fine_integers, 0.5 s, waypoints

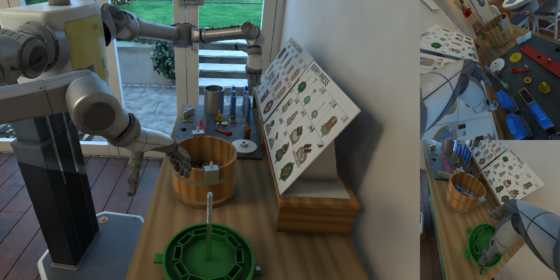R 461 -408 1055, 0 0 -100, 68 73 0, 104, tips 9 -10 133, 25 112 135, 6 113 135, -11 113 131. L 642 403 982, 0 0 -100, -13 99 0, 24, tips 14 -23 134, 16 -79 136, 7 -47 80, -11 -44 71. Base. Camera 653 -925 1463, -12 86 -50, 99 15 2
46138,-40771,105515,-11541,-29212,-17,10370,875,-1007,13304,2487,11232,13489,650,11273,13532,-1136,11317,13132,64233,40284,98185,-2002,31323,-1,2363,1403,-2282,13394,1638,-7862,13563,707,-4669,8035,-1075,-4372,7106,0,0,0

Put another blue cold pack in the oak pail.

46155,-40762,105518,-11542,-29211,-19,10370,877,-993,13309,2491,11221,13493,655,11266,13535,-1140,11305,13136,64236,40306,93969,-1868,31340,13,2427,1431,-2261,13397,1632,-7867,13561,701,-4670,7968,-1073,-4375,7112,3,0,-1
